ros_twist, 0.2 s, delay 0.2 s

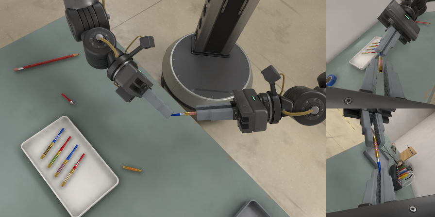R 643 -324 125, 63 77 -11, 40 -20 89, 3. L 645 -249 141, 6 -97 -25, -80 10 -59, 13. Camera 875 -381 636, -42 9 -90, -4 99 11

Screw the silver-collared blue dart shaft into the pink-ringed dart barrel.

right_twist: {linear: {x: 0.000, y: 0.000, z: 0.002}, angular: {x: -0.02, y: -0.24, z: -0.07}}
right_gripper: {position: 0.000}
left_twist: {linear: {x: 0.000, y: 0.000, z: 0.000}, angular: {x: -0.06, y: 1.05, z: 0.28}}
left_gripper: {position: 0.013}
